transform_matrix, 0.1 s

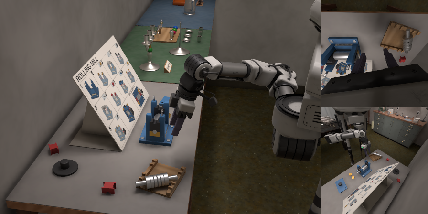R 610 -53 132, 26 11 -96, -49 87 -3, 51. Base. Camera 227 910 788, 36 -79 -49, -91 -42 1
matrix: -0.833 -0.487 0.262 0.610 -0.475 0.873 0.113 -0.053 -0.283 -0.030 -0.959 0.132; gripper: 0.051
base: 0.000 0.000 0.000

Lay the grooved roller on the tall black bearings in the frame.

matrix: -0.816 -0.533 0.225 0.599 -0.519 0.846 0.121 -0.001 -0.255 -0.018 -0.967 0.112
